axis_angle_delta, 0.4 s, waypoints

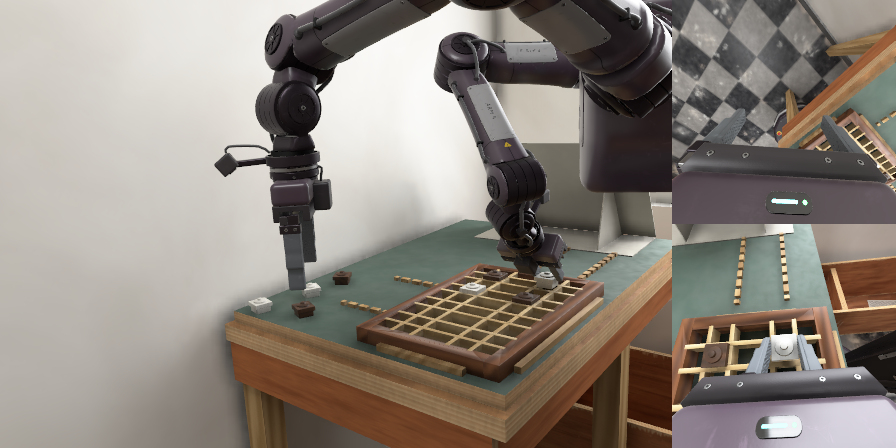R 198 -121 83, -25 -68 -69, -94 34 0, 37. L 477 374 236, 0 0 -100, 31 -95 0, 110. Base. Camera 128 1055 462, 39 -89 -22, -92 -38 -8

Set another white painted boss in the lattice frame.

right position: 0.0 0.0 -1.5; gripper: 2.7
left position: 0.0 0.0 0.0; rotation: 0.98 0.18 0.03 0.1
base: 0.0 0.0 0.0
